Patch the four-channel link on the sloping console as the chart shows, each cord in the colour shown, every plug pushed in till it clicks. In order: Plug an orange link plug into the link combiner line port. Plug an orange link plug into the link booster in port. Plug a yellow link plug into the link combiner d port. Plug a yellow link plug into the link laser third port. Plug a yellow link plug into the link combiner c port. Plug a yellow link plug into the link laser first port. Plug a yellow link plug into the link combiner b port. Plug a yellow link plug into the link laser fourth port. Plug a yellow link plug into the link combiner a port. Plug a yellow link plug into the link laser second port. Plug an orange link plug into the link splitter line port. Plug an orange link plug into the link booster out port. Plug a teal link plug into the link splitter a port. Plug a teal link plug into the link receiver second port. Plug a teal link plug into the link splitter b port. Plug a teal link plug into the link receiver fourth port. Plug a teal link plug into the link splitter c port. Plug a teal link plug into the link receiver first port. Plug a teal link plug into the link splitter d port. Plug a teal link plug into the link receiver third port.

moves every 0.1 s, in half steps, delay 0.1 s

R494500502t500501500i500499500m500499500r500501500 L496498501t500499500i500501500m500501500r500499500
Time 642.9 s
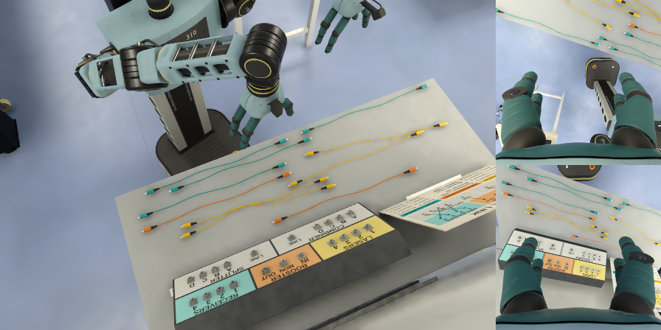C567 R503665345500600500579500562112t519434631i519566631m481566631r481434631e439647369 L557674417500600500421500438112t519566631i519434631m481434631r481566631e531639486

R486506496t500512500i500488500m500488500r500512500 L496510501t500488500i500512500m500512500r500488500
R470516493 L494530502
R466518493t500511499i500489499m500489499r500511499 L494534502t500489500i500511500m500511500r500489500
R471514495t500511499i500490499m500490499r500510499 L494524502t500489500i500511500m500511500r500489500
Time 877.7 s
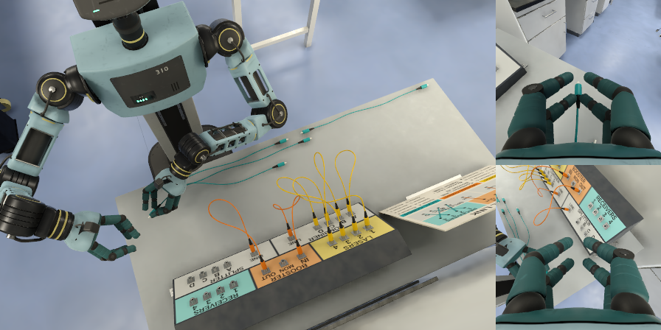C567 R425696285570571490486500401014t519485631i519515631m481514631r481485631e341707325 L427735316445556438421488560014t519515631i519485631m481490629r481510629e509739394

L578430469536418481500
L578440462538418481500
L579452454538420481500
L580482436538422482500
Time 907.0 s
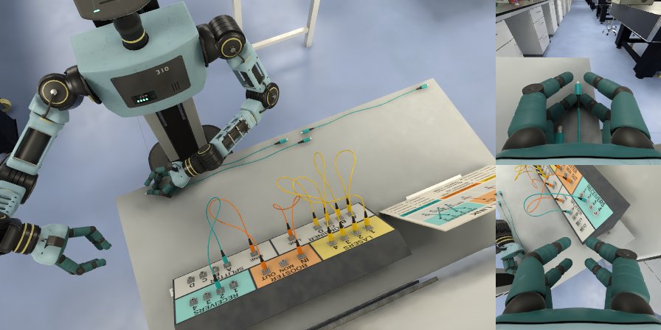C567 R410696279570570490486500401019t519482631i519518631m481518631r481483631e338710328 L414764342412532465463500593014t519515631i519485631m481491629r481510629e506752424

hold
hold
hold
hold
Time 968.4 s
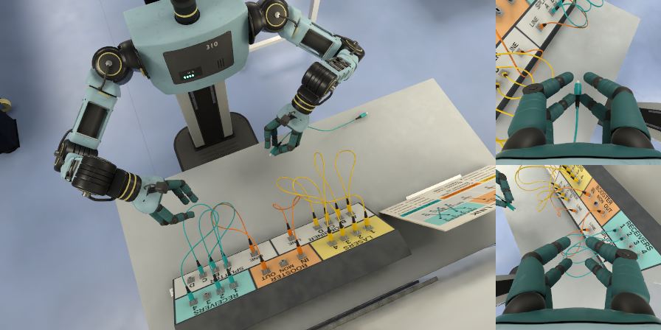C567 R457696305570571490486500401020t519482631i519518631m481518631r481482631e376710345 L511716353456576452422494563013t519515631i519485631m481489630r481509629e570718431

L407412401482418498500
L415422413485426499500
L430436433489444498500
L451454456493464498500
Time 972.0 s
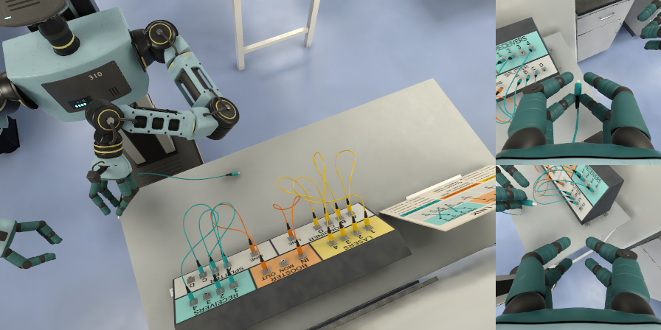C567 R379696282570571490485500401020t519482631i519518631m481518631r481482631e299710321 L413697306495571430400501509013t519515631i519485631m481489630r481509629e473703371

hold
hold
hold
hold
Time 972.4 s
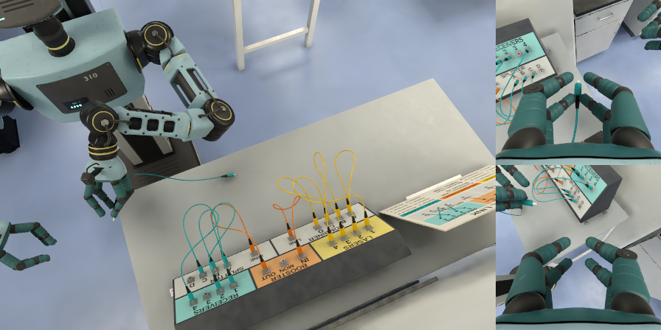C567 R378696281570571490486500401020t519482631i519518631m481518631r481482631e296710321 L412697306494571430400500509013t519515631i519485631m481489630r481509629e470703370

hold
hold
hold
hold
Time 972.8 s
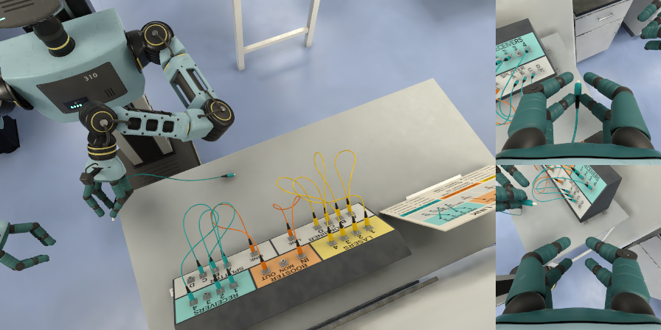C567 R377696281570571490485500401020t519482631i519518631m481518631r481482631e296710321 L412697306494571430400501509013t519515631i519485631m481489630r481509629e470703370

hold
hold
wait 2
L505514490503496501500
L510530473507490502500
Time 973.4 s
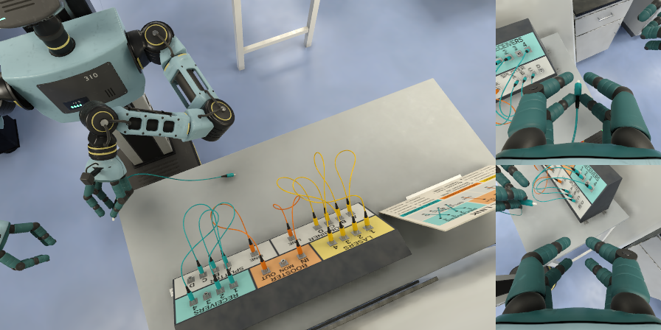C567 R377696281570571490485500401020t519482631i519518631m481518631r481482631e296710321 L412697306494571430400501509013t519515631i519485631m481489630r481509629e470703370

L518558447511480502500
L525582426518472502500
L532604409520466504500
L535614399522464503500
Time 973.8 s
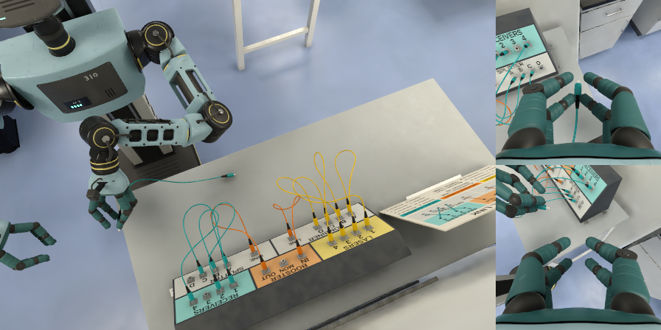C567 R377696281570571490485500401020t519482631i519518631m481518631r481482631e296710321 L414704298500575434400499500013t519515631i519485631m481489630r481509629e468705369

L541620397522462503500e452510477
L550620400522462503500
L569614411520462504500
L588604429518466504500
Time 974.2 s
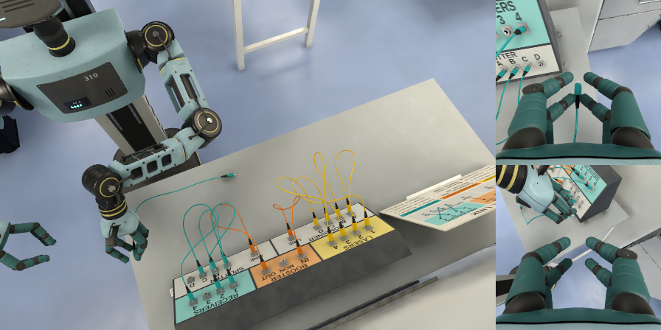C567 R377696281570571490485500401020t519482631i519518631m481518631r481482631e296710321 L420723282510584446402499479013t519515631i519485631m481489630r481509629e460707365

L612576470513474502500
L625546507
L615520528e566512537
L591506530
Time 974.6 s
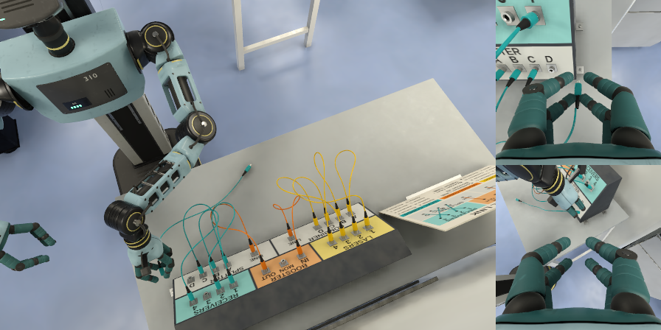C567 R377696281570571490485500401020t519482631i519518631m481518631r481482631e296710321 L436738274517588457407500464013t519515631i519485631m481489630r481509629e459709365

L554502522
hold
L508498506
hold
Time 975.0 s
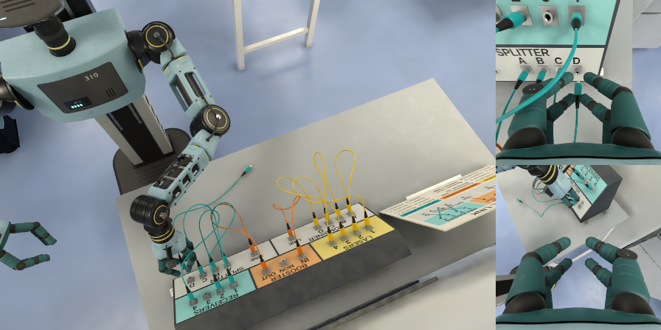C567 R377696281570571490485500401020t519482631i519518631m481518631r481482631e296710321 L448739277517588456407500463013t519515631i519485631m481489630r481509629e467710370

hold
hold
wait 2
L502504495505498502500
L505512490511498502500
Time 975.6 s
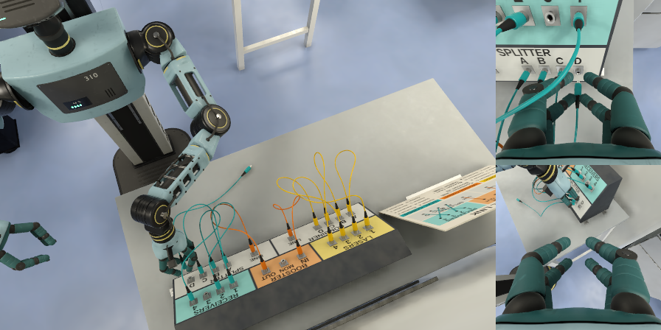C567 R377696281570571490485500401020t519482631i519518631m481518631r481482631e296710321 L448738278517588456407500463013t519515631i519485631m481489630r481509629e467710370

L506516487516498503500
L504518488516498503500
L504510492
hold
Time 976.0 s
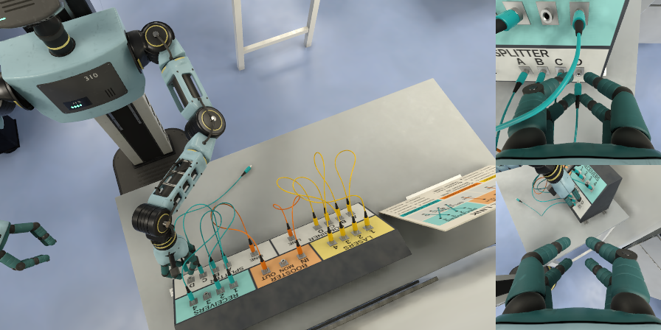C567 R377696281570571490485500401020t519482631i519518631m481518631r481482631e296710321 L449741275516592463407501462013t519515631i519485631m481489630r481509629e463708367

L501500502502500499500
hold
hold
hold
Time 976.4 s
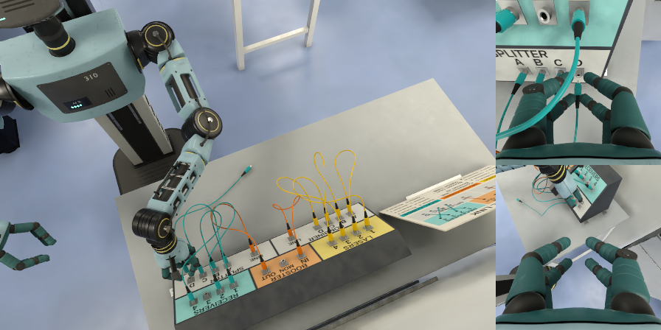C567 R377696281570571490485500401020t519482631i519518631m481518631r481482631e296710321 L449742275516593466408502462013t519515631i519485631m481489630r481509629e462707366

L502504499
L502508495498502501500
L504510492
L505512490
L505512490
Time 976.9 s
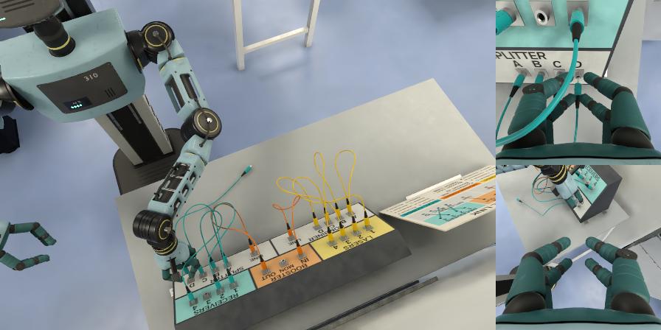C567 R377696281570571490485500401020t519482631i519518631m481518631r481482631e296710321 L449743274516592465407502462013t519515631i519485631m481489630r481509629e461707366

L505512490
L505512490
L508514487
L508514487
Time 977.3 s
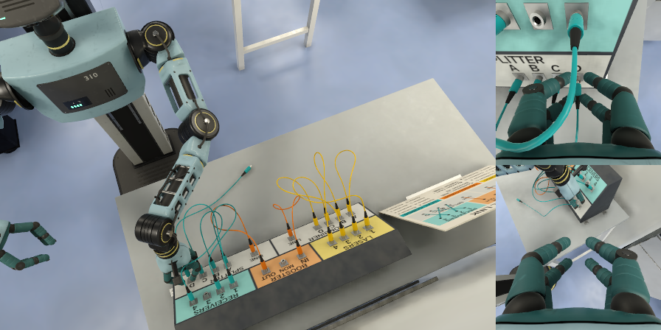C567 R377695282570571490485500401020t519482631i519518631m481518631r481482631e296710321 L450745272516592465407502463013t519515631i519485631m481489629r481509629e459707365

L509516484
L509518484
L510518486
hold
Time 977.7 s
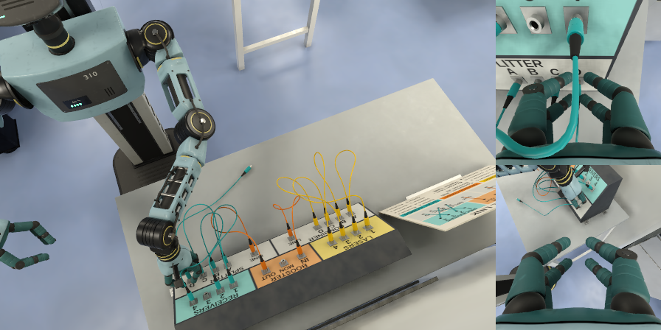C567 R377695282570571490485500401020t519482631i519518631m481518631r481482631e296710321 L450746271516593466407502463013t519515631i519485631m481489629r481509628e457706363

L506512492
L502506499
L500498506499500498500
L499496511
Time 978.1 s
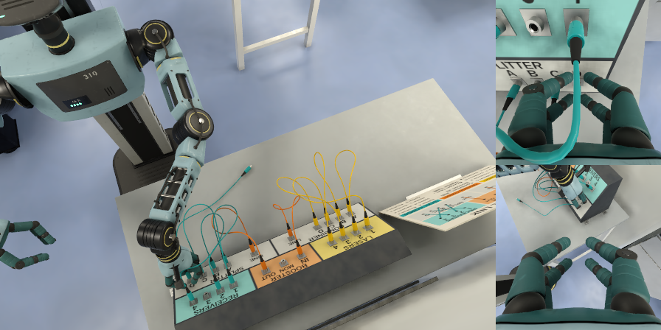C567 R377696282570571490485500401020t519482631i519518631m481518631r481482631e296710321 L450746270516593466407502463013t519515631i519485631m481488629r481509628e457705363

hold
hold
Lm500507497
Lm500509496
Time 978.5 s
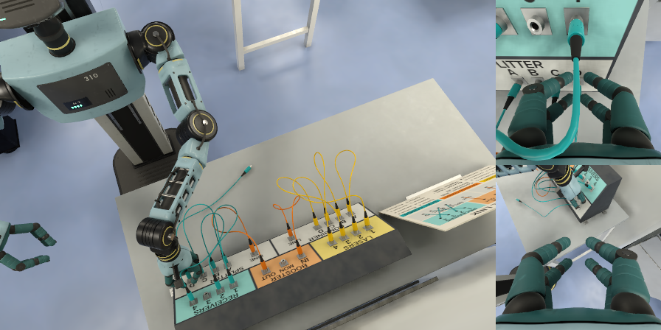C567 R377696281570571490485500401020t519482631i519518631m481518631r481482631e296710321 L450746271516592465407502463013t519515631i519485631m481488630r481510629e458706364

Lm500510496r500492497
Lm500510496r500490495
hold
L498500505
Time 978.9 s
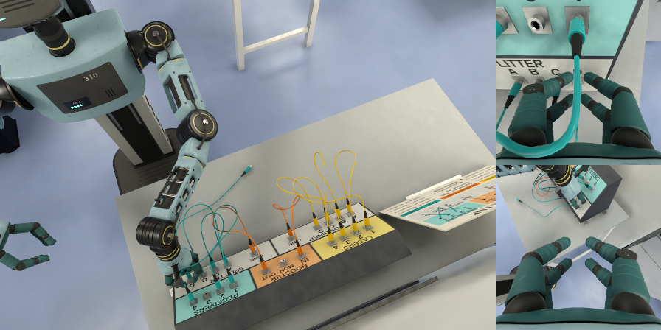C567 R377696281570571490485500401020t519482631i519518631m481518631r481482631e296710321 L450746271516592465407503463013t519515631i519485631m481490629r481509629e458706364

hold
hold
hold
hold
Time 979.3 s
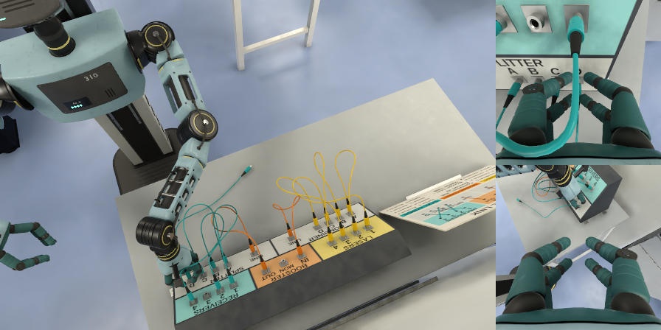C567 R377696281570571490485500401020t519482631i519518631m481518631r481482631e296710321 L450746271517592465407503463013t519515631i519485631m481490629r481508628e459707364

Rt500501500i500499500m500499500r500501500 Lt500503500i500497500m500491502r500511503
Rt500506498i500491497m500492498r500509497 Lm500490502r500513503
Rt500503500i500497500m500497500r500503500 Li500497500m500489502r500514503
Rt500507498i500490497m500491497r500510497 Lm500495501r500505501
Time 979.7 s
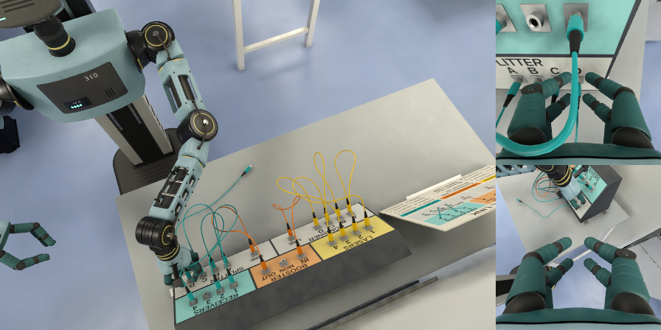C567 R377696281570571490485500401013t519485631i519514630m481515630r481486630e296710321 L450746271516592465407503463018t519517631i519483631m481483630r481517631e459707364

Rt500499500i500501500m500501500r500499500 L499494504m500500501r500500501
Ri500502501m500502501r500497501 L496474514m500502500r500498500
Rt500497501 L485452524r500498500
Rt500499501 L452434525
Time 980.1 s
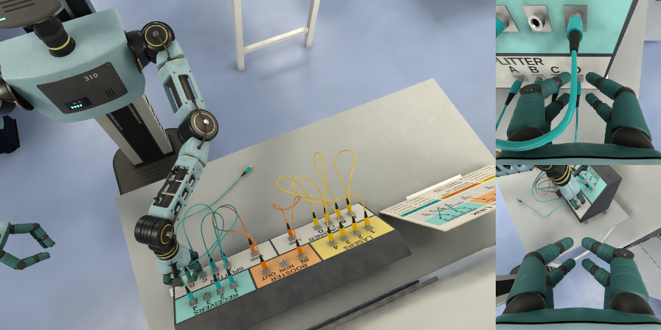C567 R377696281570571490485500401012t519485630i519513630m481514630r481487630e296710321 L449744272516592465407503463020t519518631i519482631m481481631r481519631e459707364

L415426519
L382428507498502501500e449464469
L368434503497506499500
Ri500501500 L377426524491518499500
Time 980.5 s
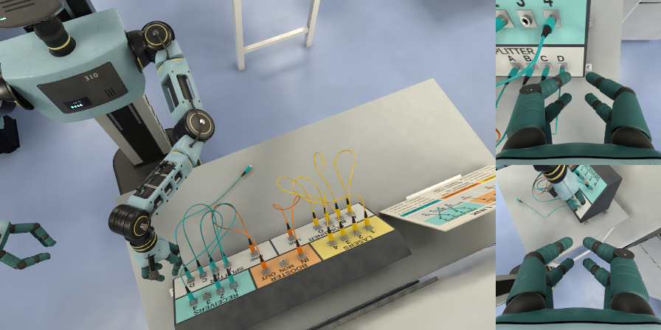C567 R377696281570571490485500401013t519485631i519514631m481515631r481485631e296710321 L439734274516592465407502463020t519518631i519482631m481482631r481518631e457704363

R504500505 L398412552486528496500
R517504518501496497500 L426396579478538497500
R537512534500490494500 L453388590473544497500
R563526554502480489500 L483382591466546499500e576502535
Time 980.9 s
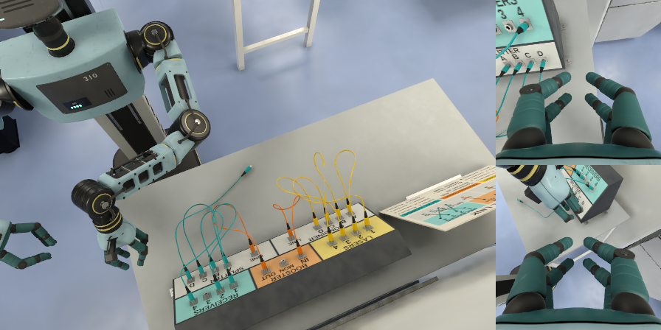C567 R378696282570571490486501401014t519485631i519515631m481515631r481485631e296710321 L420720280513589456403502475020t519518631i519482631m481482631r481518631e455701361

R585538574504472486500 L511384587458546502500
R603546589504468482500 L557408584451546504500
R614550598505464479500 L597436585448546508500
R618552603505462479500 L622460583448546508500
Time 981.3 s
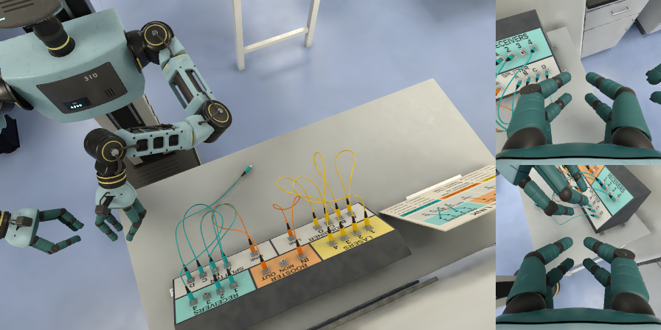C567 R392702294576565503501503400014t519485631i519515631m481515631r481485631e301716322 L421701295496574433400498504020t519518631i519482631m481482631r481518631e469703369

R620554607505462479500 L626474577451542506500
R616556608505462477500 L604482563459534504500e585538659
R611558607507462477500 L576486548470524500500
R606562609507462477500 L544490529481514500500
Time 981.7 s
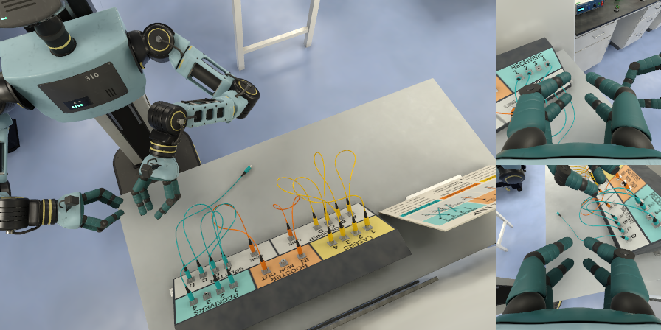C567 R412711311581555521523504403014t519485631i519515631m481515631r481485631e310726324 L440696306477554419404498526020t519518631i519482631m481482631r481518631e488714394

R600568611507464478500 L520496514491508499500
R591574615505464479500
R584578619505464479500
R574586622505466479500 L501498502500500500500
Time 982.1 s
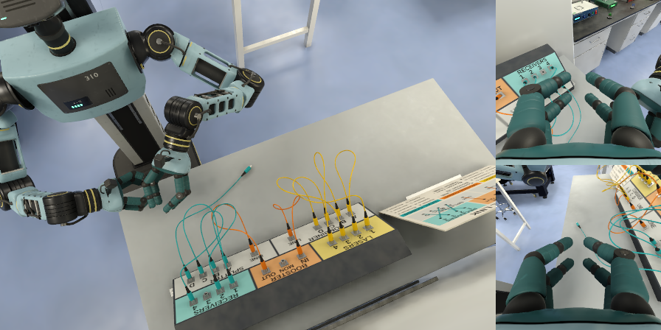C567 R428722329580544540543504410014t519485631i519515631m481515631r481485631e321735330 L444695308473550418405500531020t519518631i519482631m481482631r481518631e491714404

R567592619504468480500
R552604602502474482500 L499498503
R540610579502480487500
R522602552502486493500
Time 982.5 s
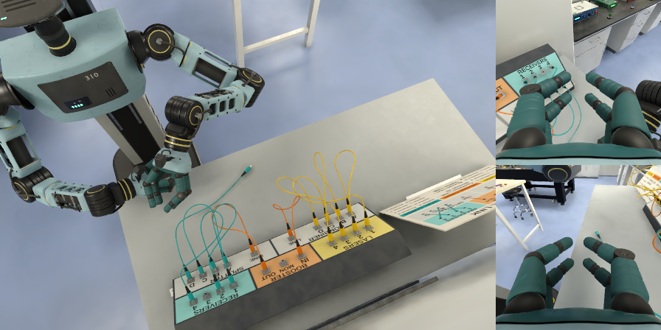C567 R438735346576536554557501418014t519485631i519515631m481515631r481485631e328743339 L444695308473550418405500531020t519518631i519482631m481482631r481518631e492714404

R509582526
R499550511
R497524503500500500500
R498508501
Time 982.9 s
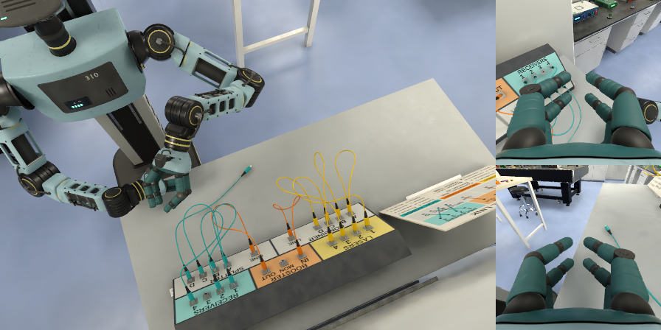C567 R441749352574533559562500422014t519485631i519515631m481515631r481485631e329746345 L444695308473550418405500531020t519518631i519482631m481482631r481518631e492714404

hold
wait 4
L496498499
hold
L496498499
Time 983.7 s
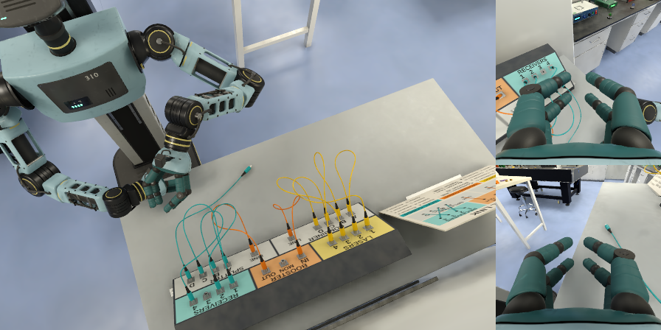C567 R441750352574533558562500421014t519485631i519515631m481515631r481485631e329747346 L444695308473550418405500531020t519518631i519482631m481482631r481518631e492714404

hold
hold
B500501500
B502508500
B506520500
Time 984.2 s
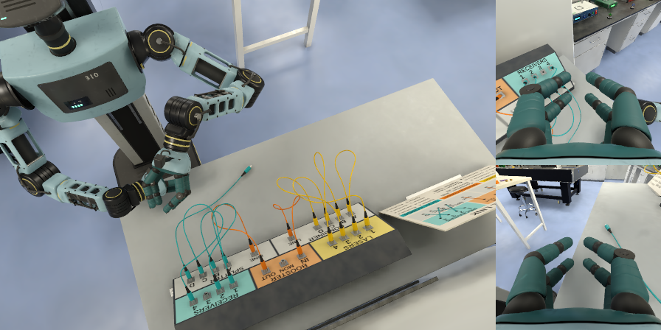C567 R441750352574533558562500421014t519485631i519515631m481515631r481485631e329747346 L444695308473550418405500531020t519518631i519482631m481482631r481518631e492714404

B511533500
B514544500
B516552501
B517556501
